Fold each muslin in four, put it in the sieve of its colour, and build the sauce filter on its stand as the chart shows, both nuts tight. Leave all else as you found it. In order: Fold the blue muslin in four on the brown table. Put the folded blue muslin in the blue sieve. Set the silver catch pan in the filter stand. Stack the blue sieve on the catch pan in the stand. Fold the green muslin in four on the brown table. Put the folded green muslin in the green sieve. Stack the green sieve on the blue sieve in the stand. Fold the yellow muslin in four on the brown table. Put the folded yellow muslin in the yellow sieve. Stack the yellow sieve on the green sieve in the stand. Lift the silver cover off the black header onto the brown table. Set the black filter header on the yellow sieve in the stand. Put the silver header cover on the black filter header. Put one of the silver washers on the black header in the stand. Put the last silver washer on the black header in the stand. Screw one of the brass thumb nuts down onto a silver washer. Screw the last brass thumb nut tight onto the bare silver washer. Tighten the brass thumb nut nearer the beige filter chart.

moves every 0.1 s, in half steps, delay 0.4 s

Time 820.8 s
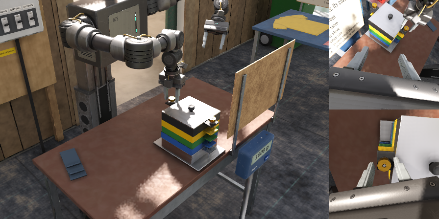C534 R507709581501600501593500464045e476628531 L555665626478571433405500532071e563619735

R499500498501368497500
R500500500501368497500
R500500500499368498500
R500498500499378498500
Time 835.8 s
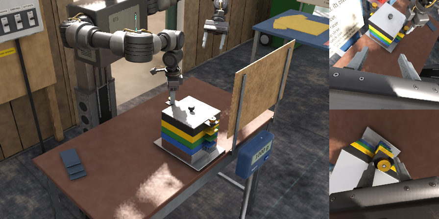C534 R507710581499600503492497600044e476623531 L555665626478571433405500532071e563619735

hold
R500500500500500500495
hold
R498500501500500500495
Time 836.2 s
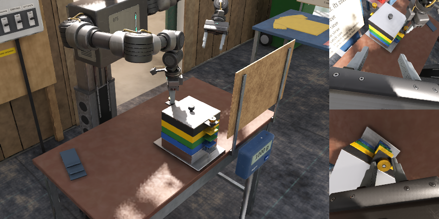C534 R507710581500600504492496600035e476623531 L555665626478571433405500532071e563619735

hold
hold
hold
hold
R498498501500506500500
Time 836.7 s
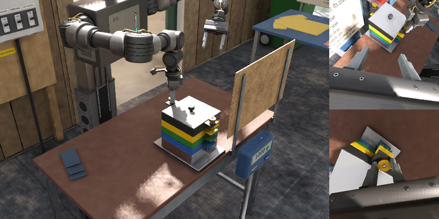C534 R508710581500600503492497600029e476623531 L555665626478571433405500532071e563619735

R498500501500534500500
R500498500501564502500
R500498500501584502500
R500500500501586502500
R500500500501584502500
R500500500501578502500
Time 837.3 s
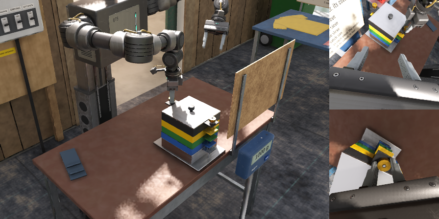C534 R508710581500600503506497600029e476624531 L555665626478571433405500532071e563619735

R500498500500550500500
R500498500500520500500
hold
hold
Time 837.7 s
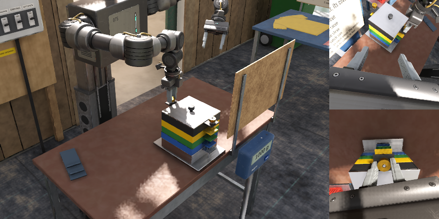C534 R508710581501600503560497580029e476626530 L555665626478571433405500532071e563619735

R500498500500500500516e500508500
hold
hold
hold
